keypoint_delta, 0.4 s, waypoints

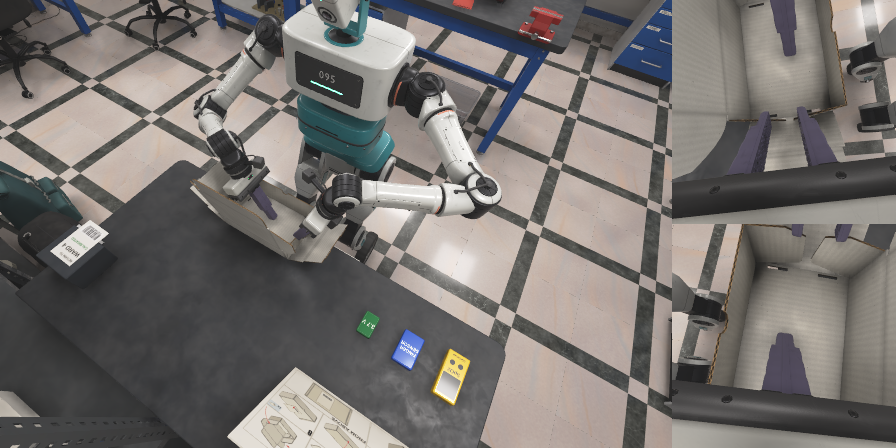R -149 828 531, 41 88 -25, -51 -1 -86, 0. L -47 770 449, -39 91 16, 50 6 86, 37. Base. Camera 847, 5 85 52, 100 -6 0

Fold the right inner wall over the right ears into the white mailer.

R490467508501501507496502500 L497510501508501506503503498 B500500500
